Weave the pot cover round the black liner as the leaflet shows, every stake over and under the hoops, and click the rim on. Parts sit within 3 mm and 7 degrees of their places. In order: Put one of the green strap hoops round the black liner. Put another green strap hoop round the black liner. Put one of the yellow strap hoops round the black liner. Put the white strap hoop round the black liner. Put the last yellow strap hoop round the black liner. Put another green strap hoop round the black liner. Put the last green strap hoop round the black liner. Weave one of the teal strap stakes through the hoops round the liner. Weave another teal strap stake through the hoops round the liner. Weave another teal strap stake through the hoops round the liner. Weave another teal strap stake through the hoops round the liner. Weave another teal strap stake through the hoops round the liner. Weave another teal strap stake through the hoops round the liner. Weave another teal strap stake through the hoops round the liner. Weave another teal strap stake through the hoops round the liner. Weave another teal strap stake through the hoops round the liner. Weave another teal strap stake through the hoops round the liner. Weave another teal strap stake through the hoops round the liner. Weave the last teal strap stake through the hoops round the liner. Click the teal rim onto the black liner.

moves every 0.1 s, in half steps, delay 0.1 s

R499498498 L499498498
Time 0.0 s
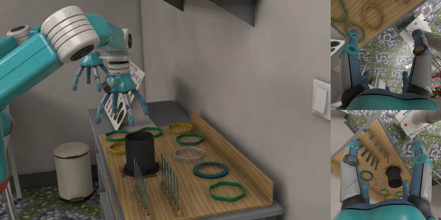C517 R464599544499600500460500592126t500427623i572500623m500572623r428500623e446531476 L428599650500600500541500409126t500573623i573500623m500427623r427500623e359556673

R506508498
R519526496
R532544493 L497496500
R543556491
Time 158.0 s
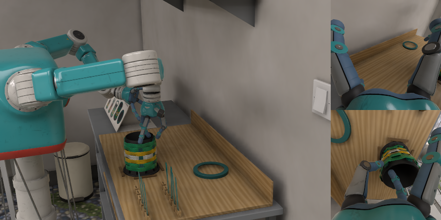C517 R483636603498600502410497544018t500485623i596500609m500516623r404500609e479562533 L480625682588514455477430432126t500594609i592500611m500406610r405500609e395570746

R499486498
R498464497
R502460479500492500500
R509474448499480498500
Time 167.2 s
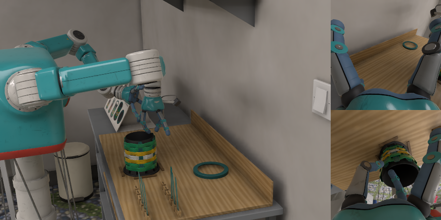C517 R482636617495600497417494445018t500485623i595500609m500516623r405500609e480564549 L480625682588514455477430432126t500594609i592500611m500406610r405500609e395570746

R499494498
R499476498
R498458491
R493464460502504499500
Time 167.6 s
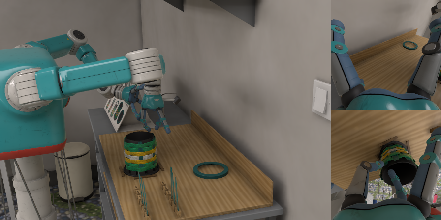C517 R482633617495600497417494444017t500485623i596500608m500516623r404500609e480563549 L480625682588514455477430432126t500594609i592500611m500406610r405500609e395570746

R490480426500510497500
R490494403500514497500
R490502396500514497500
R489504394500514500500e474488400
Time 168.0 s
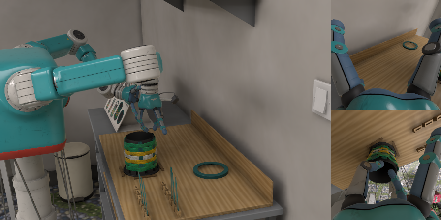C517 R480630600496600499413496451017t500485623i596500609m500516623r404500609e478559534 L480625682588514455477430432126t500594609i592500611m500406610r405500609e395570746

R489502394500514500500
R489502394500514497500
R488502392500514497500
R488502392499514498500
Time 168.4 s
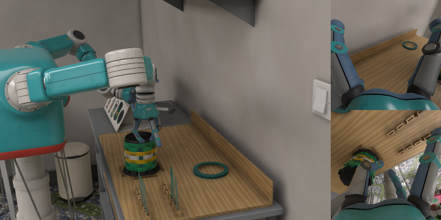C517 R478631577498600500408498461017t500485623i596500609m500516623r404500609e470557511 L480625682588514455477430432126t500594609i592500611m500406610r405500609e395570746

R489502394499514498500
R489504394499514498500
R488504397500514497500
R490504406502512499500
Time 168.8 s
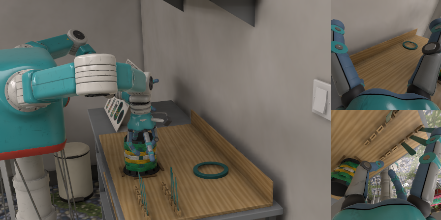C517 R475632553499600500404499471017t500485623i596500609m500516623r404500609e455556491 L480625682588514455477430432126t500594609i592500611m500406610r405500609e395570746

R491508420500510500500
R495520449
R498532477499502498500
R500538493
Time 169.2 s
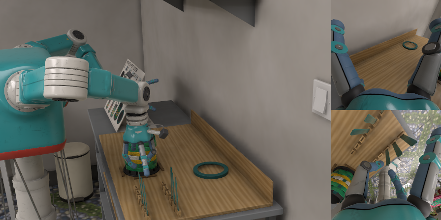C517 R473636539500600500403500477017t500485623i596500609m500516623r404500609e440555480 L480625682588514455477430432126t500594609i592500611m500406610r405500609e395570746

R499534498
R498520501
hold
hold
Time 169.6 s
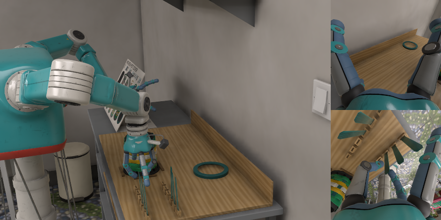C517 R473642539500600500403500477017t500485623i596500609m500516623r404500609e442557481 L480625682588514455477430432126t500594609i592500611m500406610r405500609e395570746

hold
Rt500506500m500495500
hold
Rt500506500
Rt500506500m500495500
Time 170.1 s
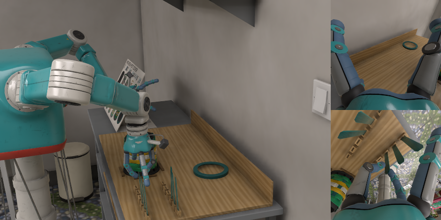C517 R473642539500600500403500477009t500490624i596500609m500512623r404500609e442557481 L480625682588514455477430432126t500594609i592500611m500406610r405500609e395570746

Rt500506500m500495500
Rt500506500m500495500
Rm500494500
Rt500502499m500498499
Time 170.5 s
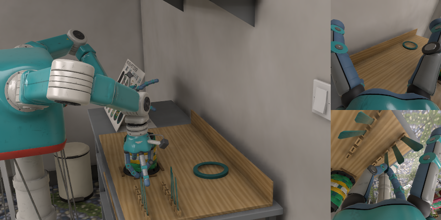C517 R473642539500600500403500477000t500496624i596500609m500508624r404500609e442557481 L480625682588514455477430432126t500594609i592500611m500406610r405500609e395570746

Rt500505496i499500501m500492495r502500502
Rt500507495i496500504m500491494r504500504
R499486498t500508496i494500505m500490495r505500504
R499464498i494500505r505500504
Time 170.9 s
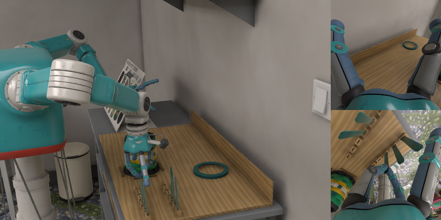C517 R473642539500600500403500477000t500496623i594500610m500507623r406500610e442557481 L480625682588514455477430432126t500594609i592500611m500406610r405500609e395570746

R496446511500504500500i495500504r505500504
R491436529500508500500i495500504r505500504
R485436551500514500500t500506496m500490494r506500504e521482519
R482442573501520502500e543482535
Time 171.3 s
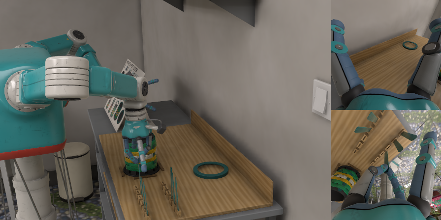C517 R472628545501600500401501483000t500497624i588500616m500507624r412500616e442554482 L480625682588514455477430432126t500594609i592500611m500406610r405500609e395570746

R478446585501522502500e557484547
R475448588500522500500r504500502e561480559
R475450588500524500500m500491495r504500502
R476450589500524500500
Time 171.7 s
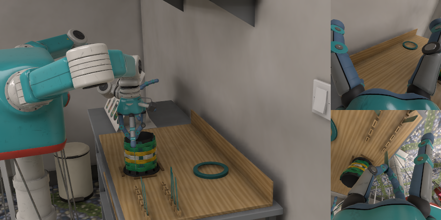C517 R468618562500600500400500498000t500497623i587500617m500507623r417500618e452551490 L480625682588514455477430432126t500594609i592500611m500406610r405500609e395570746

R478450588501524502500r503500502
R478452588501524502500
R476458589500522500500
R474468593500522500500
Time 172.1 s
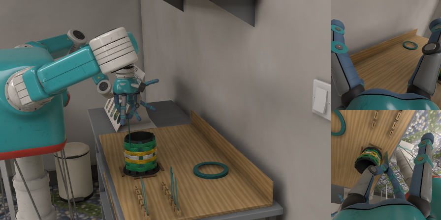C517 R464608582500600500401500517000t500497623i586500617m500507623r420500620e464545508 L480625682588514455477430432126t500594609i592500611m500406610r405500609e395570746

R476480595503524500500e526474603
R475490598503524500500
R476494595500522500500
R475496591500520500500
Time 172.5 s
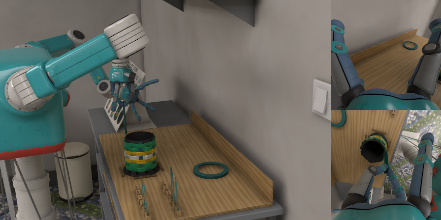C517 R458605606500600499407500536000t500497623i586500617m500507623r420500620e472539536 L480625682588514455477430432126t500594609i592500611m500406610r405500609e395570746

R481504569502516499500
R488514538503510500500
R493514515
hold
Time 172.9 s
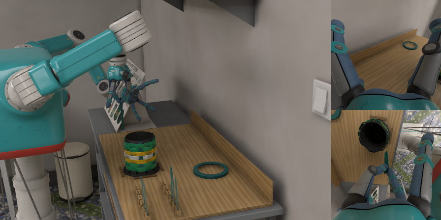C517 R456607616500600500410500543000t500497623i586500617m500507623r420500620e473539547 L480625682588514455477430432126t500594609i592500611m500406610r405500609e395570746

hold
R499498498
hold
hold
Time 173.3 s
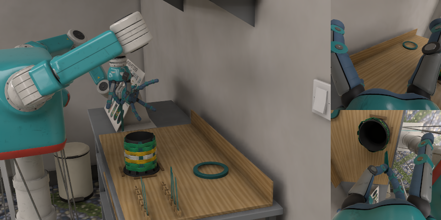C517 R456607616500600500410500543000t500497623i586500617m500507623r420500620e473539547 L480625682588514455477430432126t500594609i592500611m500406610r405500609e395570746

R508506494499502498500
R516514491499504498500
R510520493
R503522498
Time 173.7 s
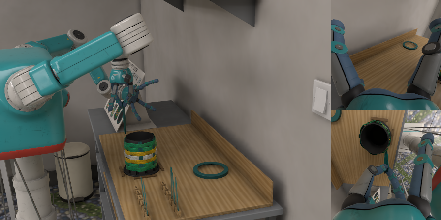C517 R458611615500600500411500545000t500497623i586500617m500507623r420500620e474541546 L480625682588514455477430432126t500594609i592500611m500406610r405500609e395570746

R497526500500500503500
R497528500501500504500
R500530500500500500500
R500530500499500496500
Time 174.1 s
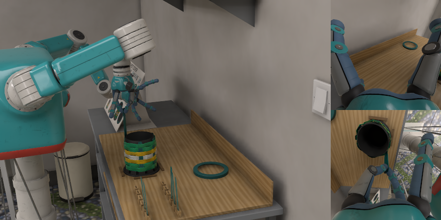C517 R458616615499600500411499545000t500497623i586500617m500507623r420500620e475544547 L480625682588514455477430432126t500594609i592500611m500406610r405500609e395570746

R497528500500500497500
R497530500502500503500
R499530498501500502500
R499530498498500497500
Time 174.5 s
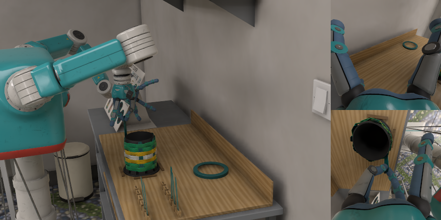C517 R458624615499600500411499545000t500497623i586500617m500507623r420500620e476548548 L480625682588514455477430432126t500594609i592500611m500406610r405500609e395570746

R497530500499500498500
R498530501502500503500
R499530498501500502500
R499528498499500496500
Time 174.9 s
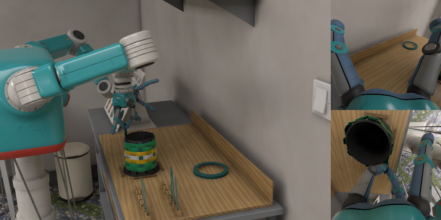C517 R458631615499600500411499545000t500497623i586500617m500507623r420500620e478552549 L480625682588514455477430432126t500594609i592500611m500406610r405500609e395570746

R498520501e499502513
R497514500e500504507
Re499502506
hold
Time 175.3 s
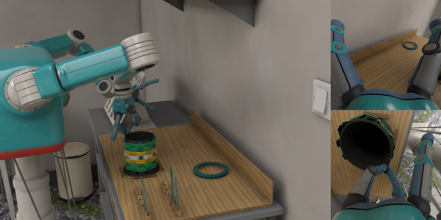C517 R458636615501600500411501545000t500497623i586500617m500507623r420500620e478554551 L480625682588514455477430432126t500594609i592500611m500406610r405500609e395570746

hold
Rt500505498m500492496
Rt500502499m500497499
Rt500499500m500501500
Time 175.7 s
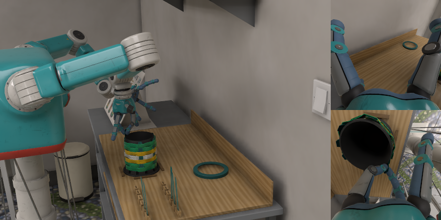C517 R458635615501600500411501545000t500497623i586500617m500508624r420500620e478553551 L480625682588514455477430432126t500594609i592500611m500406610r405500609e395570746

Rt500498500m500502500
Rt500496500m500503500
Rt500495500m500504500
Rt500489500i505500496m500508500r492500495
Rt500491500m500505500r489500493
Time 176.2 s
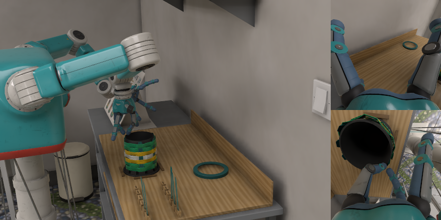C517 R458636615501600500411501545005t500492623i587500616m500511624r420500620e478554551 L480625682588514455477430432126t500594609i592500611m500406610r405500609e395570746

Rt500494500i504500497r487500491
Rr490500492
Ri508500493r493500494
Ri506500495
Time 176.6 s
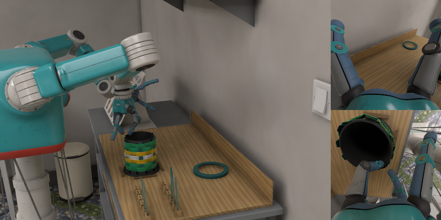C517 R458636615501600500411501545017t500485623i590500614m500515624r407500611e478554551 L480625682588514455477430432126t500594609i592500611m500406610r405500609e395570746

Ri506500495r497500498
Ri503500497
Ri503500497
R500494500
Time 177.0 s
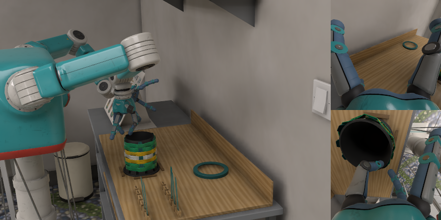C517 R458636615501600500411501545017t500485623i595500610m500515624r403500608e478554551 L480625682588514455477430432126t500594609i592500611m500406610r405500609e395570746

R499476498
R501458492500498500500
R515464464500490500500
R535482432500482500500
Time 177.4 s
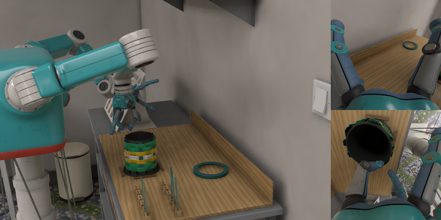C517 R459630613501600500410501543017t500485623i596500608m500515624r404500609e477551550 L480625682588514455477430432126t500594609i592500611m500406610r405500609e395570746

R545496412498476501500
R547502406498474501500
R547502406499474498500
R547502406499474498500
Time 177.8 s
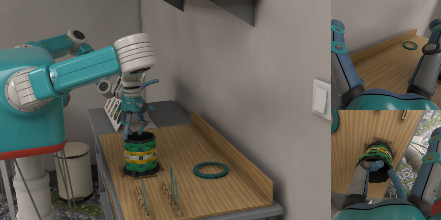C517 R469630594500600500404500526017t500485623i596500608m500515624r404500609e475551529 L480625682588514455477430432126t500594609i592500611m500406610r405500609e395570746

R547502406500474500500e464502407
R549504404500472500500e459502414
R549502404500472500500e455506419
R549502404500474500500e454506427
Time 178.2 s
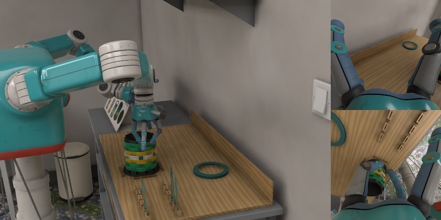C517 R481631570500600500400500504017t500485623i596500608m500515624r404500609e465553504 L480625682588514455477430432126t500594609i592500611m500406610r405500609e395570746

R547502406500474500500
R547502408499472498500
R544504415499474498500
R537508428500480500500
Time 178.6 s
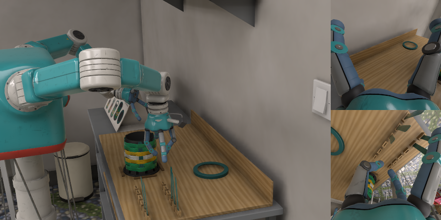C517 R490632552500600500401500486017t500485623i596500608m500515624r404500609e457554494 L480625682588514455477430432126t500594609i592500611m500406610r405500609e395570746

R523520453500488500500
R512532479499494498500
R504538495
R499534498
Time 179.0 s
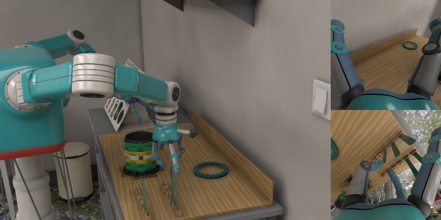C517 R494638543500600500402500478017t500485623i596500608m500515624r404500609e453556490 L480625682588514455477430432126t500594609i592500611m500406610r405500609e395570746

R497520500500500500500
hold
hold
R500496500
Rt500505500m500495500
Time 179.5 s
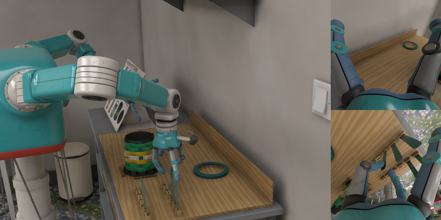C517 R494642543500600500402500478017t500485623i596500608m500515624r404500609e455558490 L480625682588514455477430432126t500594609i592500611m500406610r405500609e395570746

R506496501m500494500
R511498502t500505500
R508498501t500506500m500493499
Rt500505500m500493499
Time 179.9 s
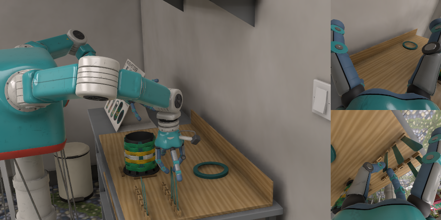C517 R496642544500600500403500478007t500490623i596500608m500510624r404500609e456558491 L480625682588514455477430432126t500594609i592500611m500406610r405500609e395570746

Rt500505500
Rt500502499m500497499
Rt500505497i497500503m500493496r501500501
R499494498t500506496i495500504m500491494r504500504
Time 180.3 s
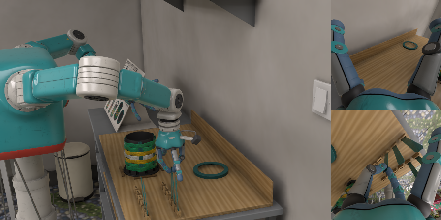C517 R496642544500600500403500478000t500494624i596500608m500506624r404500609e456558491 L480625682588514455477430432126t500594609i592500611m500406610r405500609e395570746

R499474498t500507497m500491495r506500505
R497452502t500506497i495500504r506500505
R485440516500496500500i495500504r505500504e490474500
R472434533500492500500i495500504r505500504
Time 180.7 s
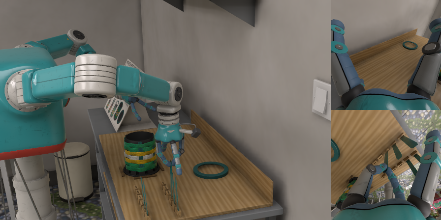C517 R496635544500600500403500478000t500495623i591500613m500505623r409500613e454557490 L480625682588514455477430432126t500594609i592500611m500406610r405500609e395570746

R460438554500490500500i494500504
R451444568500486500500i494500504
R447448574498484501500
R446448575498486501500i495500503
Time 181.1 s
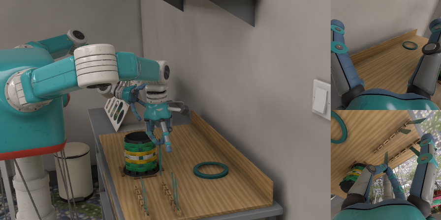C517 R487622557500600500405500469000t500495623i585500617m500505623r413500616e455551493 L480625682588514455477430432126t500594609i592500611m500406610r405500609e395570746

R445448573500486500500
R445448573500486500500e524470547
R444452576500486500500e526466558
R445456578500484500500e526468563
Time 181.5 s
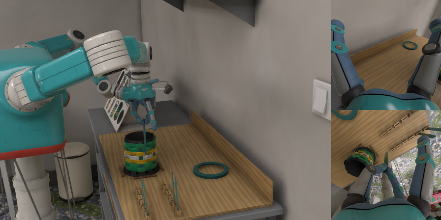C517 R474610576501600500410500457000t500495623i581500619m500505623r414500617e462544506 L480625682588514455477430432126t500594609i592500611m500406610r405500609e395570746

R444464579501484502500e527472570
R443476577501486502500i498500501
R443486577500486500500
R448494571500488500500
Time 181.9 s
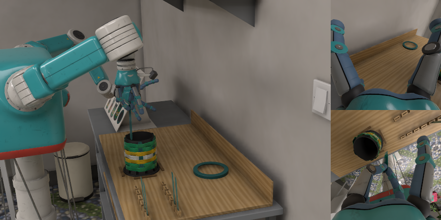C517 R464605592500600500414500448000t500495623i580500620m500505623r414500617e467539518 L480625682588514455477430432126t500594609i592500611m500406610r405500609e395570746

R466506548501492502500
R482516523
R494512505
hold
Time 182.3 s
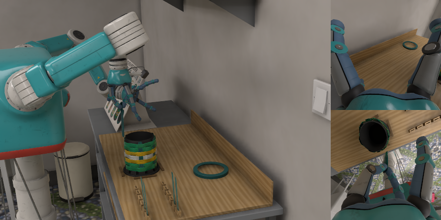C517 R457607601500600500417500444000t500495623i579500620m500505623r414500617e471538531 L480625682588514455477430432126t500594609i592500611m500406610r405500609e395570746

hold
R505506504503500498500
R511514504504500495500
R507520502502500496500
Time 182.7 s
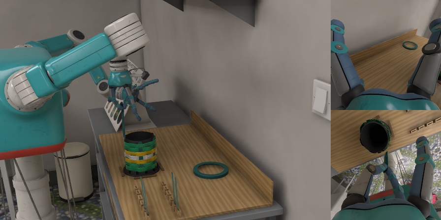C517 R458608601501600501417501444000t500495623i579500620m500505623r414500617e471539531 L480625682588514455477430432126t500594609i592500611m500406610r405500609e395570746

R500522500
R500524500498500501500
R500528500498500504500
R499530498502500499500
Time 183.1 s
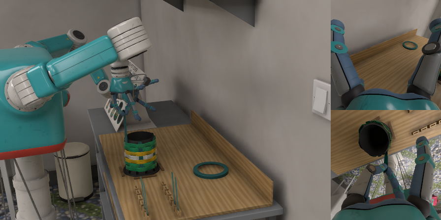C517 R459614602501600501417501444000t500495623i579500620m500505623r414500617e472542532 L480625682588514455477430432126t500594609i592500611m500406610r405500609e395570746

R499530498504500495500e504510505
R497530500502500499500e504510509
R497530500498500504500
R500530500500500500500
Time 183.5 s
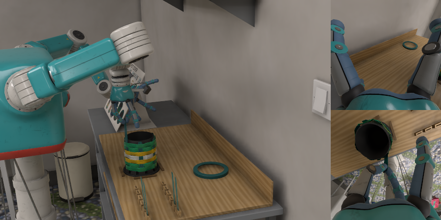C517 R459621601502600502417502444000t500495623i579500620m500505623r414500617e474545533 L480625682588514455477430432126t500594609i592500611m500406610r405500609e395570746

R500530500502500496500
R497530500500500500500
R497530500498500504500
R500530500500500500500
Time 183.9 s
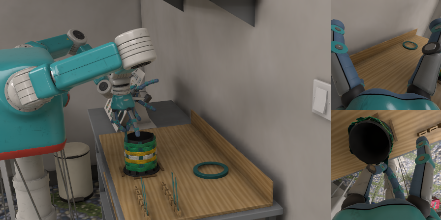C517 R459630602501600501417501444000t500495623i579500620m500505623r414500617e476550536 L480625682588514455477430432126t500594609i592500611m500406610r405500609e395570746

R500528500504500495500
R497520500
R496514498
R499506498
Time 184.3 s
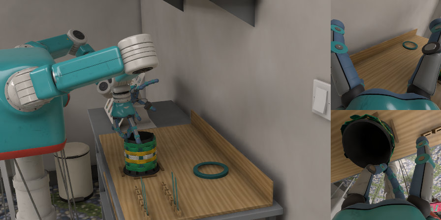C517 R459635602503600503417504444000t500495623i579500620m500505623r414500617e477553536 L480625682588514455477430432126t500594609i592500611m500406610r405500609e395570746

hold
hold
hold
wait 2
Rt500503499m500495498
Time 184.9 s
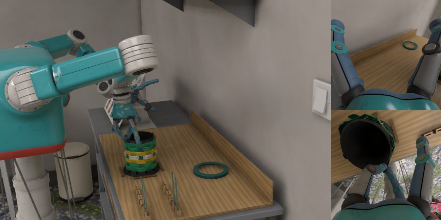C517 R459635601503600503417504444000t500495623i579500620m500505623r414500617e477553536 L480625682588514455477430432126t500594609i592500611m500406610r405500609e395570746

Rt500501500m500499500
Rt500498500m500501500
Rt500497499m500503499
Rt500496499m500504499
Rt500492500i505500497m500508500r497500498
